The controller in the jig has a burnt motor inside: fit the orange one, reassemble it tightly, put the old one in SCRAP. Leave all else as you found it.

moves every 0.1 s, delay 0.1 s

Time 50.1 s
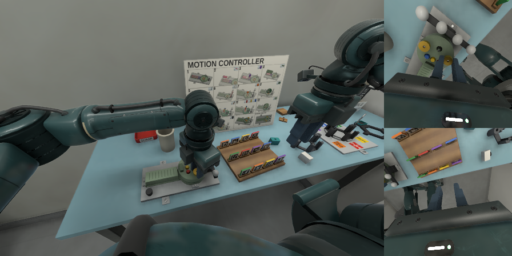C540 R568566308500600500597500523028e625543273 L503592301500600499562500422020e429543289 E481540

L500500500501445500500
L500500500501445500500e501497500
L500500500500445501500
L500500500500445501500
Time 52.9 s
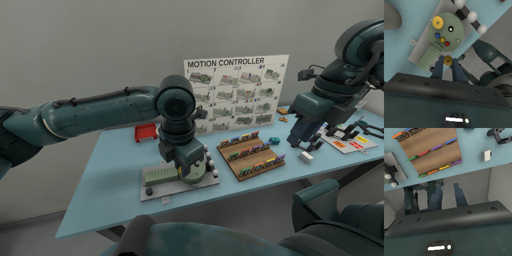C540 R568565308500600500597500523028e625543273 L492584297500600499555499416020e419541287 E481540

L490501496500557500500e490490496
Re500502500 L490501496500557500500e488497497
L489502496500558500500e489506496
L489502497500557500500e490506496
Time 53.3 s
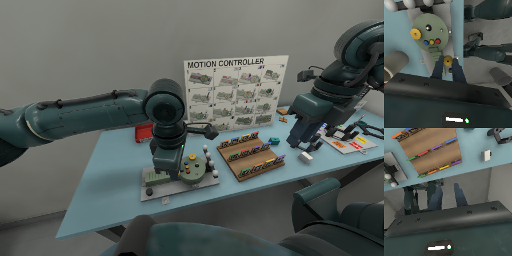C540 R568565308500600500597500523028e625543273 L488585296500600499476499403020e414540285 E481540

L490502497500557500500e490505496
L490504497500555500500e491505496
L491507497500551500500
L493517497500539500500
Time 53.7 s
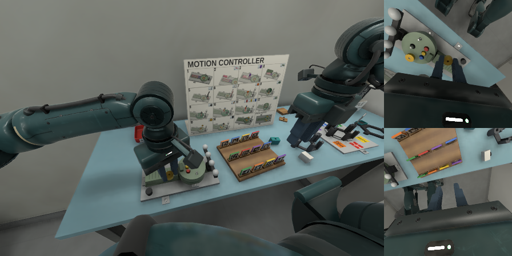C540 R568565308500600500597500523028e625544273 L483586294500600499414500449020e410542283 E481540

L496527498500524500500
L498530499500511500500
L499527500
L500520500
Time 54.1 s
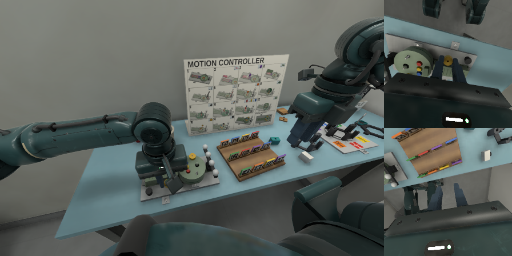C540 R568565308500600500597500523028e625544273 L482597294500600499402500478020e408548282 E481540

L500513500500500500500
L500507500
L500504500
L500502500
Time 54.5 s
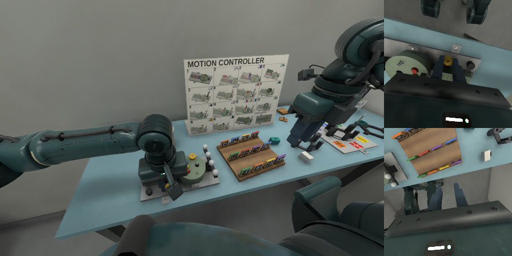C540 R568565308501600500597500523028e625544273 L482601294500600499402500478020e407552282 E481540

hold
hold
L500503500500500500510
L500503500500500500508
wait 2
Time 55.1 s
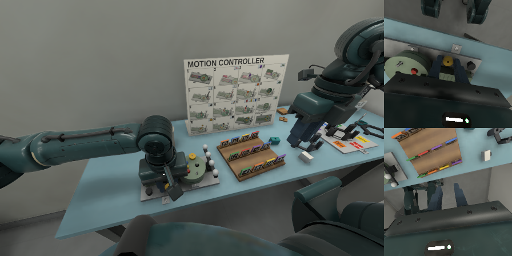C540 R568565308501600500597500523028e625544273 L482602294500600500402500478029e407552281 E481540

L500499500
hold
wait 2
L500490500
L501479501
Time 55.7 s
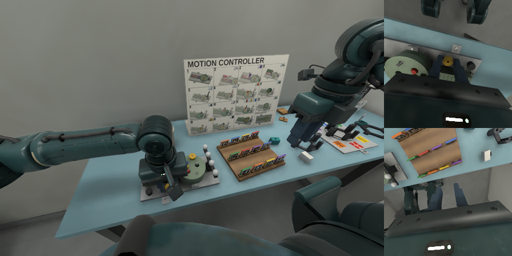C540 R568565308501600500597500523028e625544273 L482602294500600499402500478028e407552281 E481540

L505467506500503500500
L510462512500507500500
L516467520500511500500
L521477526500514500500
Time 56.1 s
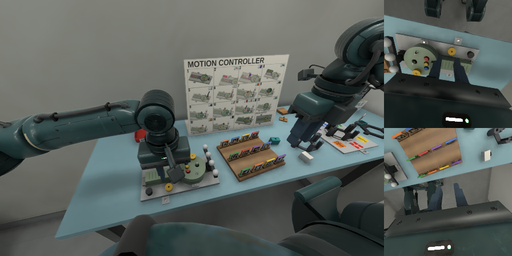C540 R568565308501600500597500523028e625544273 L485588297500600500401500484028e410546283 E481540

L526484531500516500500
L527487534500517500500
L525494531500516500500
L521501526500513500500
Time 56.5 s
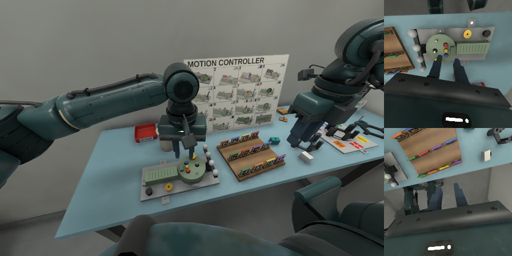C540 R568565308501600500597499523028e625544273 L495582310500600499400500507028e423541288 E481540

L512508516501508500500
L504510507
L500508501
L500505500
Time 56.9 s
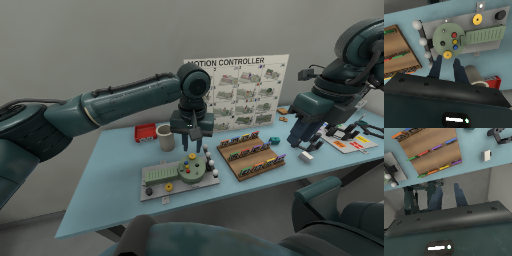C540 R568565308501600500597500523028e625544273 L499584316500600499401500517028e430541289 E481540

hold
hold
hold
L501509499
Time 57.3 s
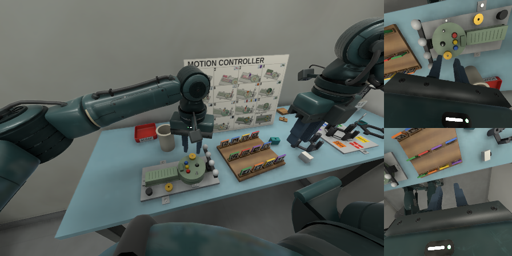C540 R568565308501600500597500523028e625544273 L500585316500600500401500517028e430542289 E481540

L501517499e499506500
L501519500e500506500
L500514501
L500510500
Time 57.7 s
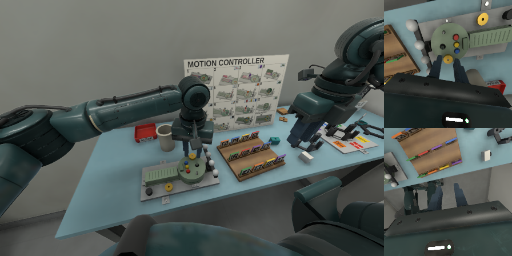C540 R568565308501600500597500523028e625544273 L500591316500600500401500517028e430544289 E481540

L500506500
hold
hold
L500500500
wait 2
L500499500500500500472
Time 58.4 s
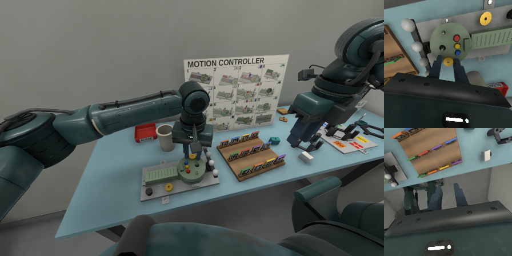C540 R568565308501600500597500523028e625544273 L500593316500600500401500517028e430545289 E481540

L499497500
hold
hold
hold
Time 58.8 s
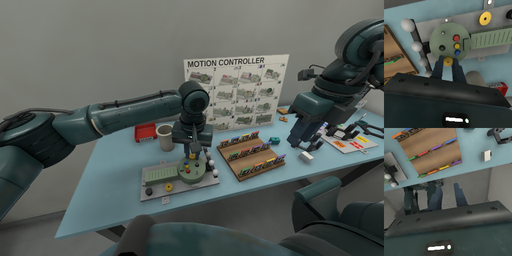C540 R568565308500600500597500523028e625544273 L500593315500600499401500517020e429545289 E481540

L500497500500496500500
L500497500500489500500
L500497500500477500500
L500497500500466500500
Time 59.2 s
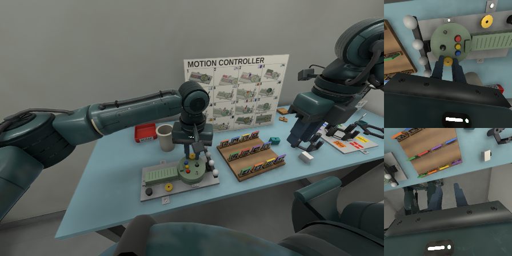C540 R568565308500600500597500523028e625544273 L500593316500600499400500507020e429545289 E481540

L500497500500454500500
L500498500500446500500e500500500
L500498500500442500500
L500498500500442500500
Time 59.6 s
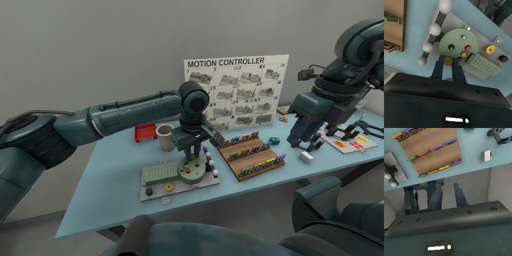C540 R568565308500600500597500523028e625544273 L500594316500600499418500443020e430546289 E481540

L500498500500442500500e500500500
L500498500500441500500
L500498500500441500500
L500498500500441500500e499498500
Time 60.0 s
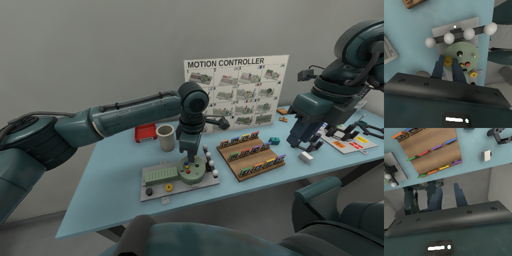C540 R568565308500600500597500523028e625544273 L500594316500600499488499401020e429547289 E481540

L500498500500441501500
L500499500500441501500
L500499500500442500500
L500499500500441500500
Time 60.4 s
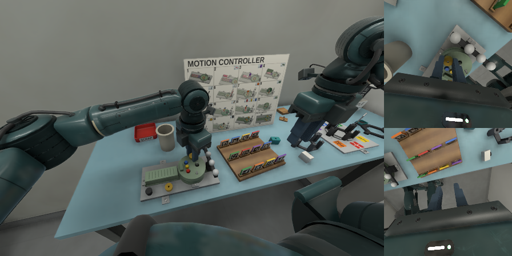C540 R568565308501600500597500523028e625543273 L500593316500600499565499424020e430546289 E481540

L500499500500441500500
L500499500500442500500
L500499500500442501500e501500500
L500499500500441501500
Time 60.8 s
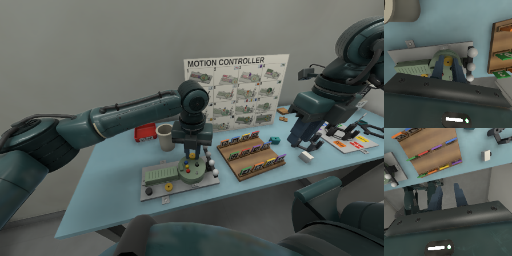C540 R568565308501600500597500523028e625543273 L500593316500600499600499497020e430548289 E481540

L500500500500441501500
L500500500500442501500
L500500500500442501500e501501500
L500500500500441501500
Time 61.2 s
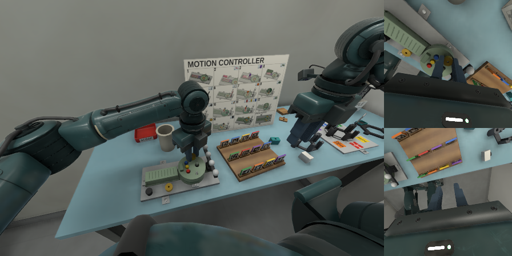C540 R568565308501600500597500523028e625544273 L500593316500600499568500573020e430550289 E481540

L500500500500441500500
L500500500500445500500
L500500500500465500500
hold
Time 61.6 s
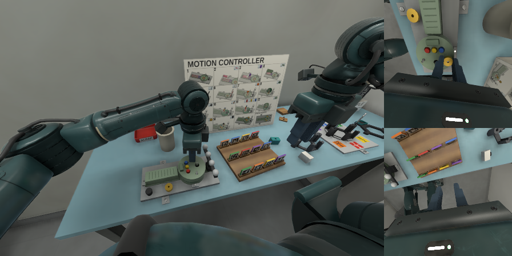C540 R568565308501600500597500523028e625544273 L500593316500600500497500600020e430551289 E481540

L500500500500497500500
hold
hold
L500500500500503500510e499497500
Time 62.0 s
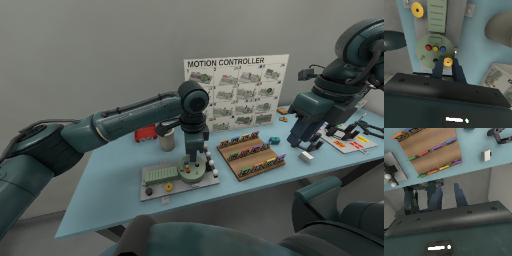C540 R568565308501600500597500523028e625544273 L500593316500600500491500600020e430552289 E481540

L500500500500510500508e498495500
L500500500500528500500
L500500500500546500500
L500500500500556500500
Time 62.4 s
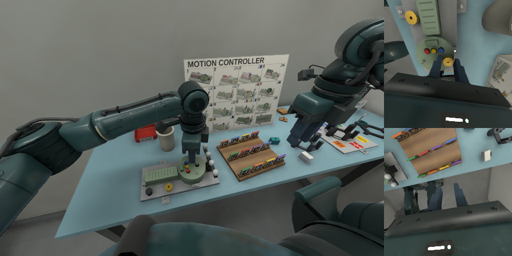C540 R568565308501600500597500523028e625544273 L500593316500600500518500598028e430550289 E481540

L500500500500558500500
L500500500500559500500
L500500500500559500500e498493500
L500500500500559500500
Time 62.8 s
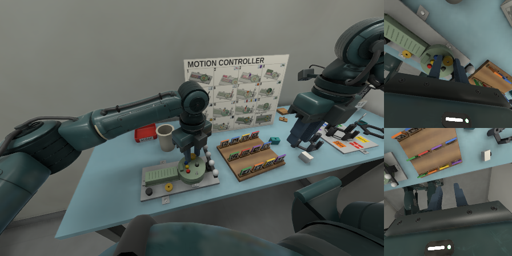C540 R568565308500600500597500523028e625544273 L500593316500600500585500553028e430550289 E481540

L500500500500559500500
L500500500500559500500
L500500500500558500500
L500500500500558500500
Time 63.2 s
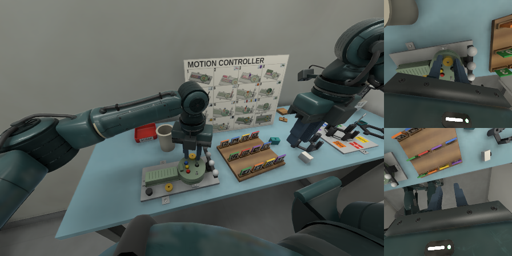C540 R568565308501600500597500523028e625544273 L500593316500600500596500472028e430548289 E481540

L500500500500558500500
L500499500500559500500e499495500
L500499500500559500500
L500500500500559500500
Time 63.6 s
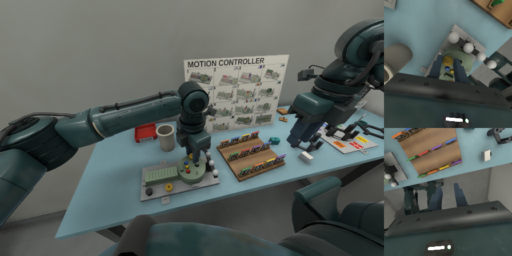C540 R568565308501600500597500523028e625544273 L500593316500600500544500410028e429547289 E481540

L500501500500559500500
L500501500500559500500
L500500500500558500500e499495500
L500500500500559500500
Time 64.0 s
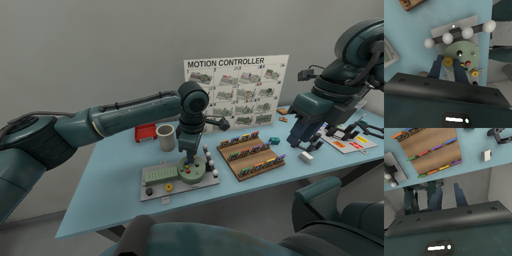C540 R568565308501600500597500523028e625544273 L500594316500600499463500407028e429547289 E481540

L500499500500559500500
L500500500500558500500
L500500500500558500500
L500500500500558500500
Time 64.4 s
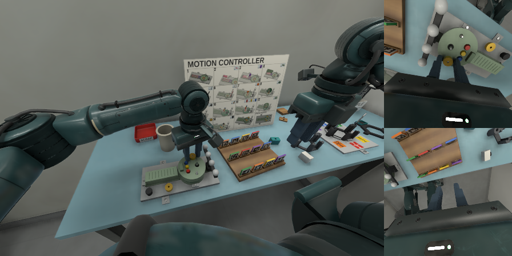C540 R568565308501600500597500523028e625544273 L500593316500600499406500466028e429546289 E481540

L500500500500558500500e500497500
L500500500500558500500
L500499500500555500500
L500500500500536499500
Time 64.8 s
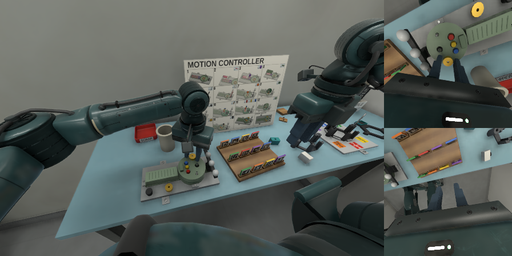C540 R568565308500600500597500523028e625544273 L500594316500600499411500546028e429545289 E481540

hold
L500500500500502500500
L500500500
L500500500500499500472
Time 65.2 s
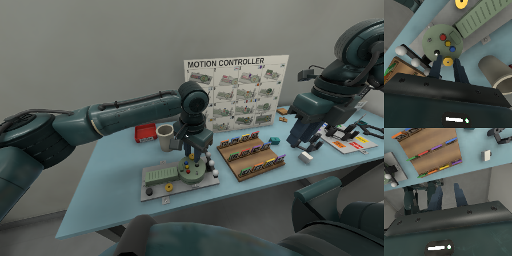C540 R568565308501600500597500523028e625544273 L500594316500600499424500565028e429546289 E481540

L500500500500497500500
L500500500500491500500
L500500500500472500500
L500500500500454500500e499497500
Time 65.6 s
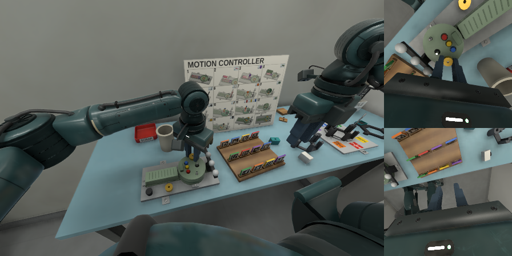C540 R568565308501600500597500523028e625544273 L500594316500600499417501556020e429546289 E481540

L500500500500444500500
L500500500500442500500
L500500500500441500500
L500500500500442500500
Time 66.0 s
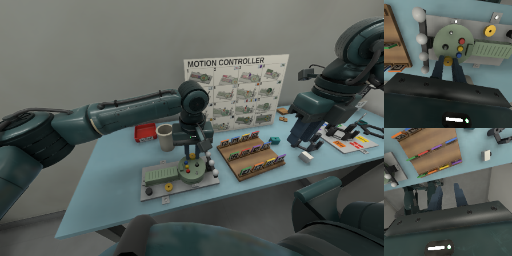C540 R568565308501600500597500523028e625544273 L500593316500600500402500481020e429545289 E481540

L500499500500442500500
L500499500500441500500e500500500
L500499500500441500500
L500499500500442500500
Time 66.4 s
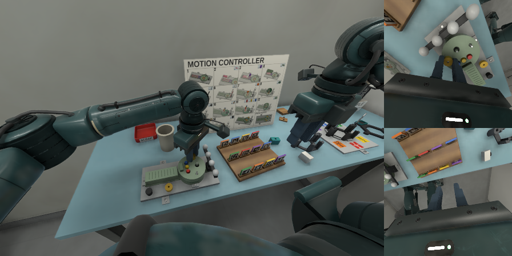C540 R568565308500600500597500523028e625544273 L500593316500600500448500414020e429546289 E481540

L500499500500441500500e500500500
L500499500499441500500
L500499500499441500500
L500499500500441500500
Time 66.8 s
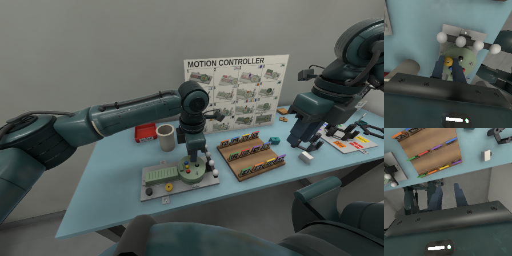C540 R568565308501600500597500523028e625544273 L500593316500600500529500404020e429547289 E481540

L500499500500441500500e500499500
L500499500499441500500
L500499500499442500500
L500499500500441500500
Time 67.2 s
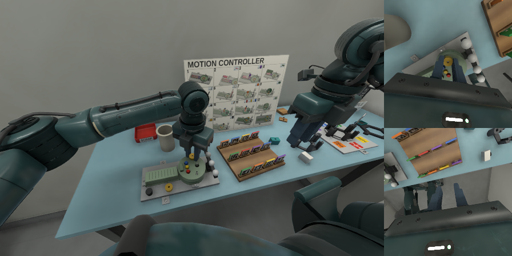C540 R568565308500600500597500523028e625544273 L500593316500600500591500458020e430547289 E481540

L500499499500441500500
L500499499500442500500e500501500
L500499499500441500500
L500498500500441500500
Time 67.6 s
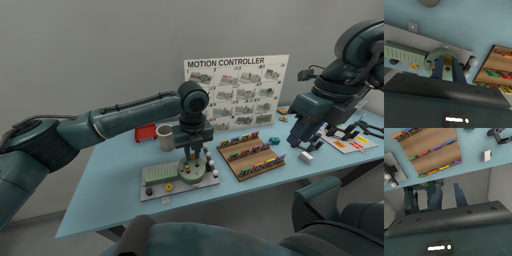C540 R568565308501600500597500523028e625544273 L500593316500600500592500539020e430549289 E481540

L500498500500442500500e500500500
L500498500500442500500
L500498500500442500500
L500498500500445500500
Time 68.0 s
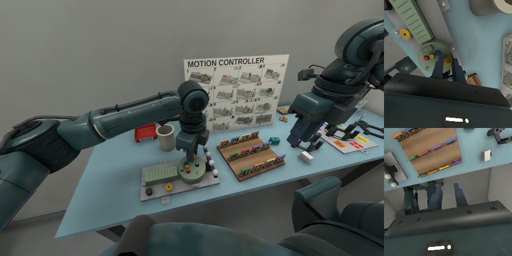C540 R568565308501600500597500523028e625544273 L500593316500600500533500595020e430549289 E481540

L500498500500464500500
hold
hold
hold
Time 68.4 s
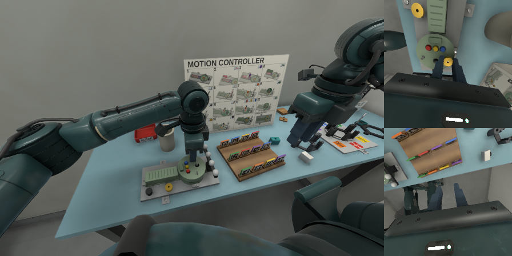C540 R568565308501600500597500523028e625544273 L500593316500600500491500600020e430551289 E481540

L500498500499503500510
L500498500499509500508
L500499500500527500500
L500501500500546500500e498494500
L500501500500557500500
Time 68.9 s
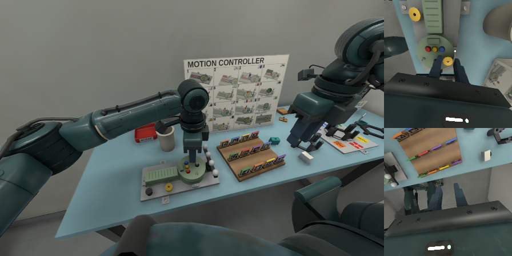C540 R568565308500600500597500523028e625544273 L500592316501600499508501600028e430550289 E481540

L500500500500559500500
L500500499500559500500
L500500500500558500500
L500500500500558500500
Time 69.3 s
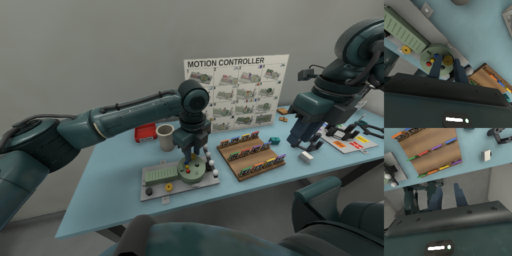C540 R568565308501600500597500523028e625544273 L500593316500600499579500562028e430549289 E481540

L500500500500558500500e499496500
L500500500500559500500
L500500500500559500500
L500500500500558500500
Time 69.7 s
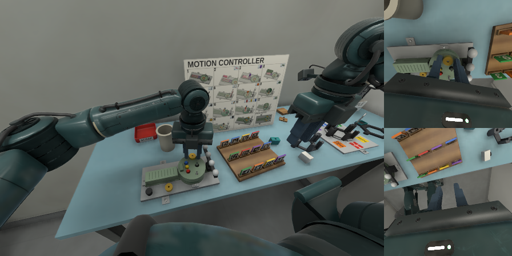C540 R568565308500600500597500523028e625544273 L500593316500600500598500483028e430547289 E481540

L500500500500558500500e499496500
L500500500500559500500
L500500500500559500500
L500500500500559500500
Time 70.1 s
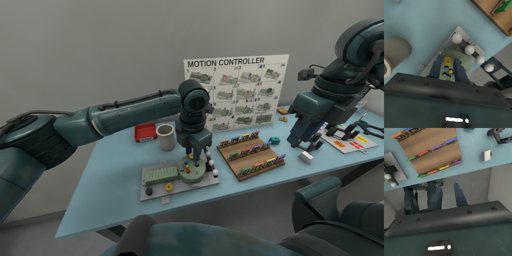C540 R568565308501600500597500523028e625544273 L500592316500600500554500416028e430546289 E481540

L500500500500559500500
L500500500500558500500e499495500
L500500500500558500500
L500500500500559500500
